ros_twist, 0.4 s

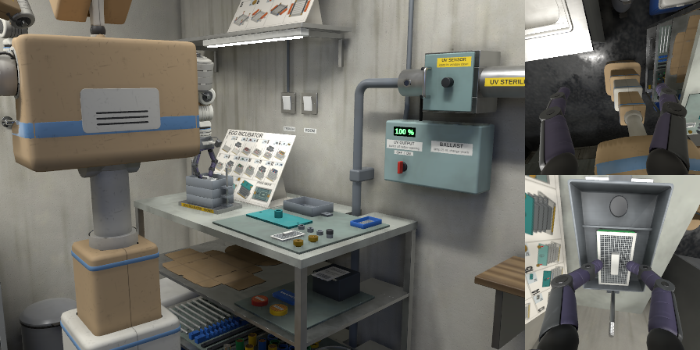R 393 -498 124, 0 -3 -100, -22 97 -3, 35, tips 0 -23 146, 0 29 146. L 431 124 398, 1 0 -100, -1 -100 0, 126, tips 0 75 146, 0 -74 147. Base. Camera -1263 429 458, 80 -58 -18, -59 -81 -1

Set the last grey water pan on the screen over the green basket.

right_twist: {linear: {x: -0.016, y: -0.003, z: 0.155}, angular: {x: -0.03, y: 0.00, z: 0.00}}
right_gripper: {position: 0.029}
right_thumb: {thumb_x: 0.000, thumb_y: 0.000, thumb_z: 0.000}
right_index: {index_x: 0.000, index_y: -0.023, index_z: 0.000}
left_twist: {linear: {x: 0.000, y: 0.000, z: 0.000}, angular: {x: 0.00, y: 0.00, z: 0.00}}
left_gripper: {position: 0.126}
left_thumb: {thumb_x: 0.000, thumb_y: 0.000, thumb_z: 0.000}
left_index: {index_x: 0.000, index_y: 0.000, index_z: 0.000}
cmd_vel: {linear: {x: 0.000, y: 0.000}, angular: {z: 0.000}}
